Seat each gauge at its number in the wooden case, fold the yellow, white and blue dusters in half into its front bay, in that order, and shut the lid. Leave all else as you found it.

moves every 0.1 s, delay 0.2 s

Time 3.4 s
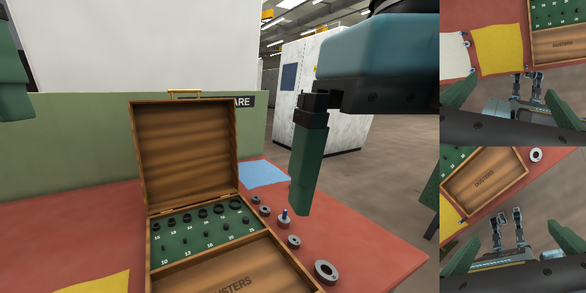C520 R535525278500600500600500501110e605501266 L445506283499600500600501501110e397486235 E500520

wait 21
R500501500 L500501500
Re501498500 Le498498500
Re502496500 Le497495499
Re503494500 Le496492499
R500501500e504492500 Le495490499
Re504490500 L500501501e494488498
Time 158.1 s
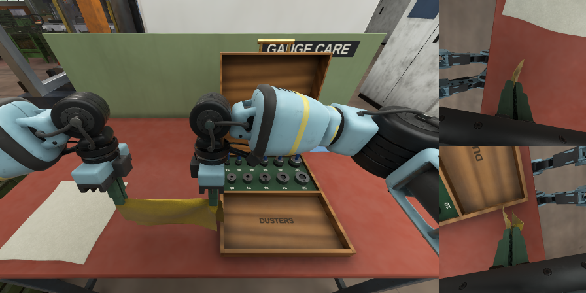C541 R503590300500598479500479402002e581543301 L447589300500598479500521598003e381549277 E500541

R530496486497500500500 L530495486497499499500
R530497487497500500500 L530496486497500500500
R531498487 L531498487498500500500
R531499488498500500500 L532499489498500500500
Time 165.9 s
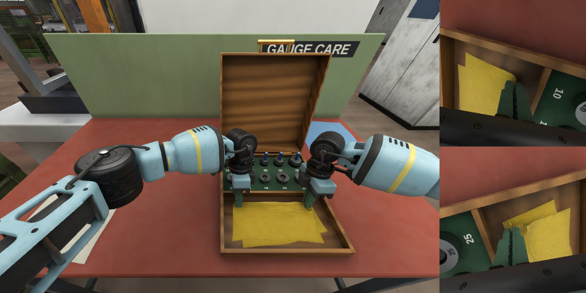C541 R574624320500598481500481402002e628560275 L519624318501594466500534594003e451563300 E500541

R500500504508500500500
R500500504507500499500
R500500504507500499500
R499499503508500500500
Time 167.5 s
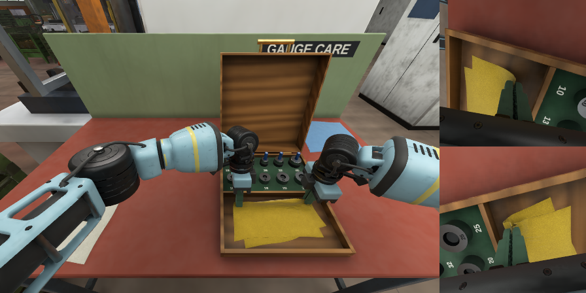C541 R574618319500600497500497400002e632556270 L519618315501595468500532595003e448560301 E500541

R500476482489500500500 L500476487502500500500
R500476482490500500500 L500476487502500500500
R500477482492501500500 L501476486
R500477481494500500500 L501477485501500500500
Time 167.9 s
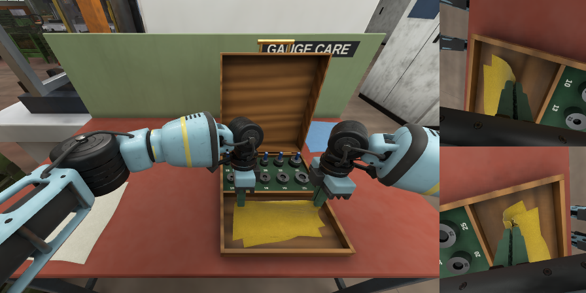C541 R574609312500599483500483401002e632553270 L519608311501596472500528596003e445555302 E500541

R500478481496500500500 L500478483
R500479482 L500478482
R500479482 L500479481
R500480480 L500479480
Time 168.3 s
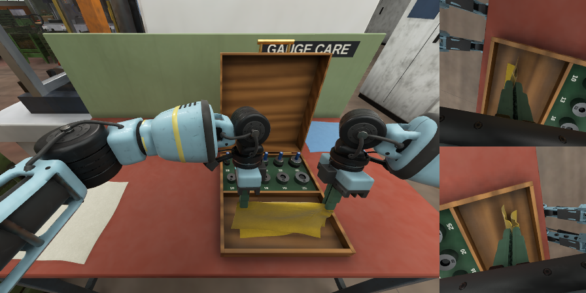C541 R574598303500597474500474403002e635549268 L519597303501597474500526597003e442549302 E500541

R499482478e507490490 L500482479
R499485477499500500500 L500485477
R500489475497500500500 L500490474497500500500e500494500
R500495472495500500500 L500496471495500500500
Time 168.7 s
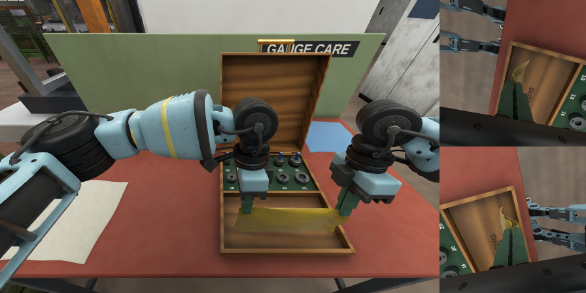C541 R574589293500597474499474403002e638546264 L519589294501597475500525597003e442545302 E500541

R500501471494500500500 L500502471494499501500
R499507473494500501500 L501506473494500500500
R499513480 L501513479496500500500
R500517487 L500517486
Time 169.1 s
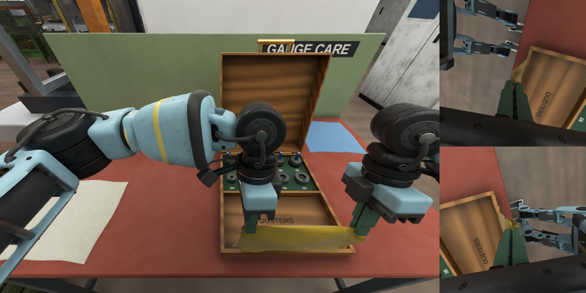C541 R574588281500595468500468405002e640546259 L519588282500595468500532595003e442546302 E500541

R500515493499500500500 L500516493
R500511497 L500511498
R500506499 L500506500
R500503500 L500502500
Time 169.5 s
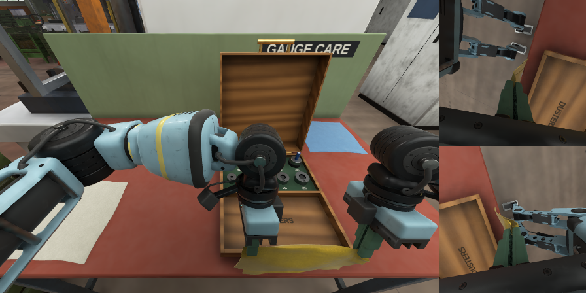C541 R574595276500594465500465406002e641549257 L519594276500594466500534594003e442550302 E500541

hold
hold
hold
hold
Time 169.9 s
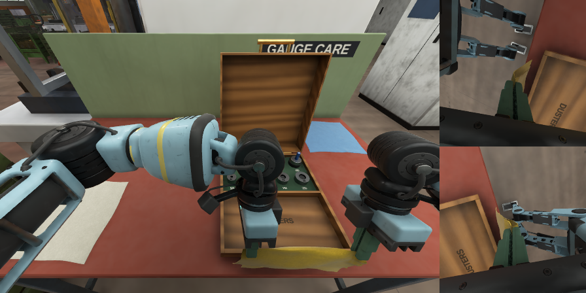C541 R574596276500594465500465406002e641549257 L519595276500594466500534594003e442551302 E500541

hold
hold
hold
hold
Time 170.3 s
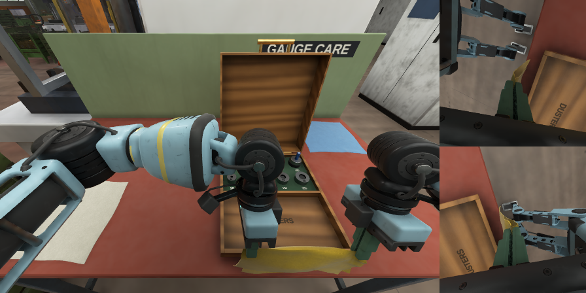C541 R574596276500594465500465406002e641549257 L519595276500594466500534594003e442551302 E500541

hold
hold
hold
hold
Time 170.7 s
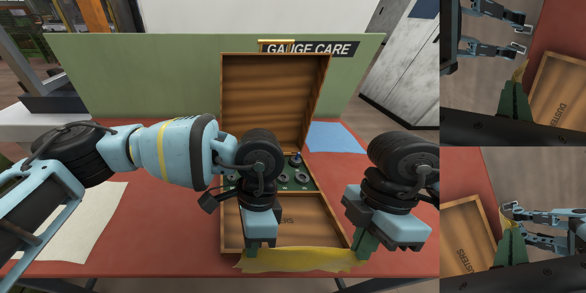C541 R574596276500594465500465406002e641549257 L519595276500594466500534594003e442550302 E500541

hold
hold
hold
hold
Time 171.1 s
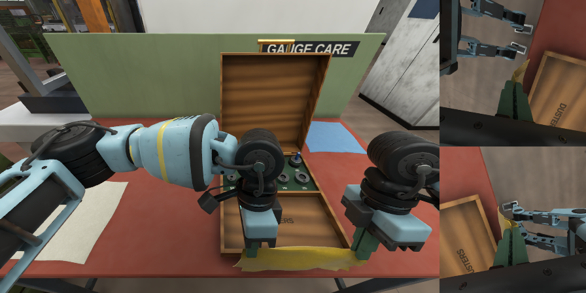C541 R574596276500594465500465406002e641549257 L519595276500594466500534594003e442550302 E500541

hold
R500502502 L500502503
R500504506 L500504506
R500506509 L500507509
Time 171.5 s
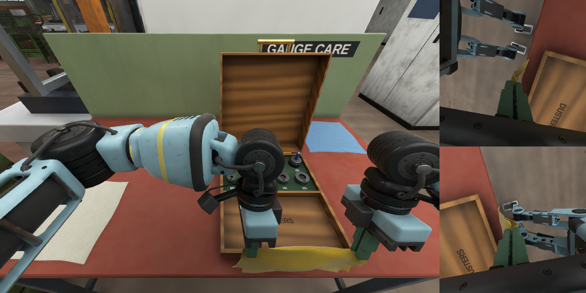C541 R574596276500594465500465406002e641549257 L519595277500594466500534594003e442551302 E500541

R500507512 L500509512
R501508513 L500509513
R501509512 L499509513
R500509512 L499509512
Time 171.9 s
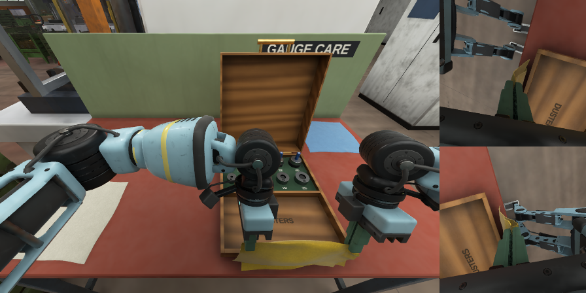C541 R574599281500594465500465406002e640550259 L519599282500594466500534594003e442552302 E500541

R500509512e496500507 L500510512
R500510511 L500511512
R500510511 L500511511
R500511511 L500511510
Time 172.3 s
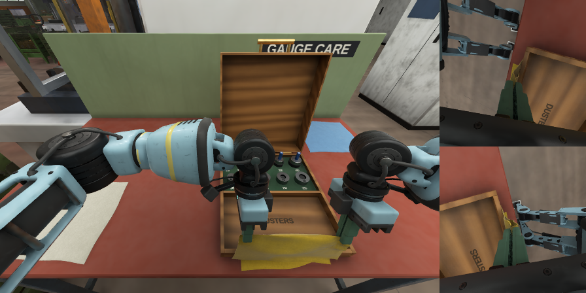C541 R574603286500594465500465406002e638551262 L519603287500594466500534594003e441555302 E500541

R501512510 L500512510
R501513509 L500513510
R500513509 L500513509
R500512509 L500512509
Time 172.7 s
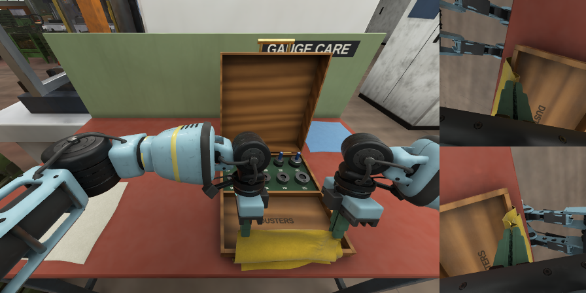C541 R574608291500594465500465406002e637553264 L519608291500594466500534594003e442557302 E500541

R500512509 L500512510
R500512510 L500512510501500500500
R500512510 L500511510
R500511510 L500511510
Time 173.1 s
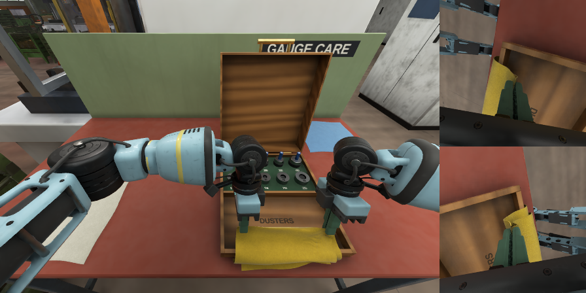C541 R574614295500594465500465406002e635556267 L519613296500594466500534594003e442560301 E500541

R500511511501500499500 L500511510
R500511511 L500510511
R501511511 L500509512
R501509512 L500509513
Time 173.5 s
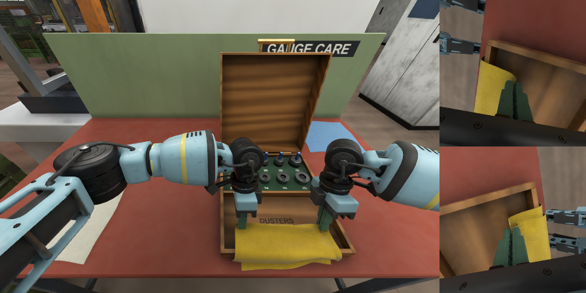C541 R574618300500594466499466406002e633558269 L519618300500594466500534594003e443562301 E500541

R500508513 L500508513
R500506514501500500500 L500506514501500500500
R500505515502500500500 L500505515502500500500
R500503516502500500500 L500503516503500500500
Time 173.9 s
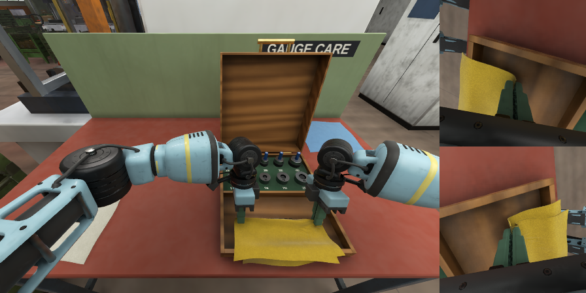C541 R574622305500594466499466406002e630559272 L519621306501594466500534594003e445563300 E500541

R500503516502500500500 L500502516503500500500
R500502516504500500500 L500502517504500500500
R501501516505500500500e497496504 L499502517505500500500
R501501516506500500500 L500501516506500500500
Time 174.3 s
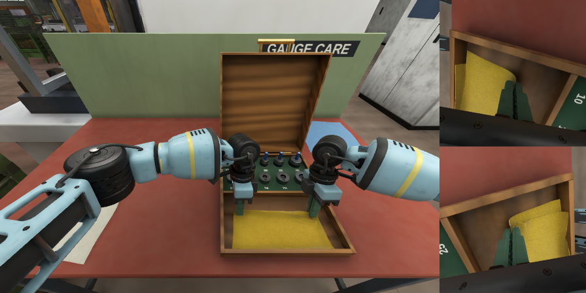C541 R574623312500595470499470405002e628560274 L519623313500596471500529596003e447562300 E500541

R500501515506500500500 L500500514506500500500
R500501511505500500500 L500501511504500500500
R500500508 L500500508503500500500
R500500504501500500500 L500500503
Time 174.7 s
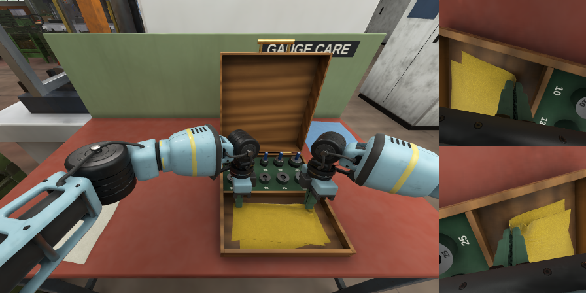C541 R574624319500598478499478402002e627559276 L519623319501598478500522598003e448561301 E500541

hold
hold
R500500499500500500514 L500500500500500500513
hold
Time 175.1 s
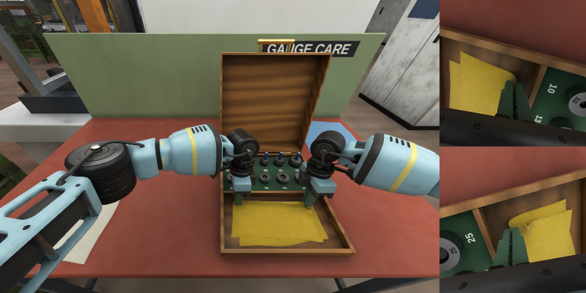C541 R574624320500598479499479402002e627559276 L519623320501598479500521598003e448561301 E500541

hold
hold
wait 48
R500492502 L500493502
R500483504501500500507 L499484503500500500508
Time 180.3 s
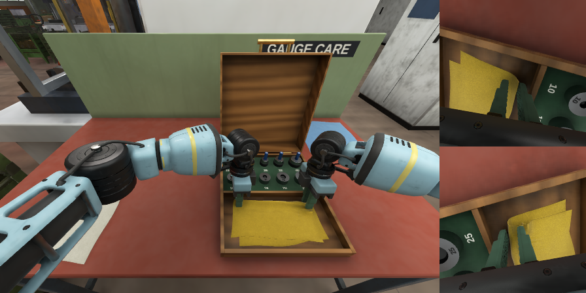C541 R574624319500598479499479402016e627559276 L519623320501598479500521598016e448561301 E500541

R495474503502500500500 L495474503502500500500
R489469501503500500518 L489470501504500500521
R481470498507500500500 L481471497506500500500
R473476494509500500504 L473477493508500500504
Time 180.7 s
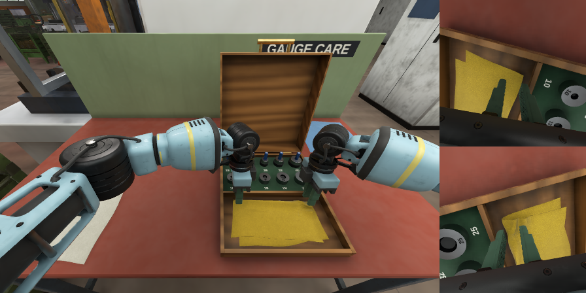C541 R573615320500598481499481402030e627555276 L517615321500598482500518598030e444555302 E500541

R467485493507500500500 L467485493507500500500
R464492495504500500500 L464492494504500500500
R462498496e480498519 L462497496
R461499497501500500503 L462499497501500500500e463495493
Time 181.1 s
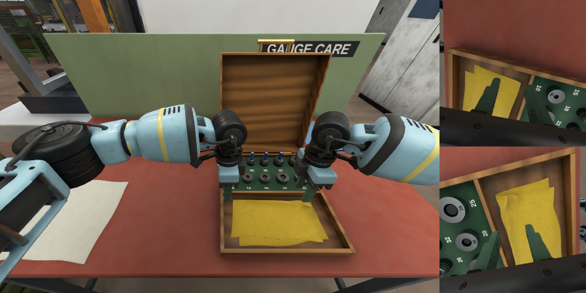C541 R561606318500600491500491400041e623553280 L505606319501600492500508600041e428550302 E500541

R461500497 L461500496
R462500496501500500500 L461500496501500501504
R462500497502500500500 L462500497
R462500497 L462500497501500500500
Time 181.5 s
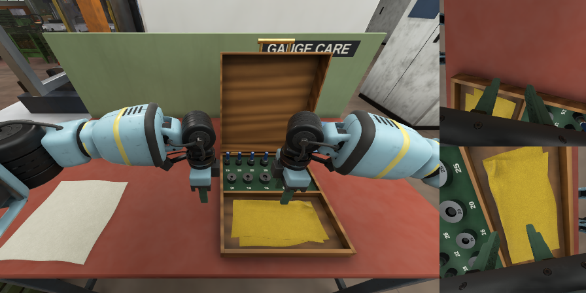C541 R544606316500600493499493400044e612553289 L488605317501600494500506600041e412548297 E500541

R462500496501500501500 L461501496
R461500496501500501504 L461501496501500500500
R461500497501500500500 L461500496
R462500497502500500500e466497512 L462500497501500501504
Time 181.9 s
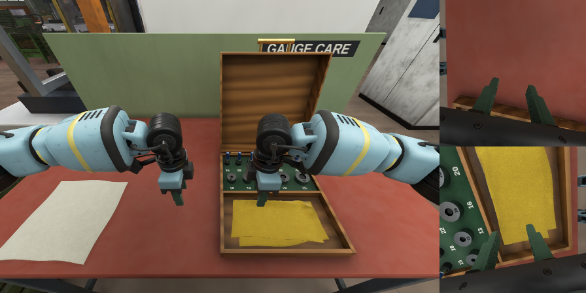C541 R527606315500600495499495400044e599554296 L471606315501600496500504600045e396548289 E500541

R462500497 L462500497
R462500497 L462500496501500500500
R462501496501500500500 L461501496501500500500
R462500497502500500503 L461500497502500500500
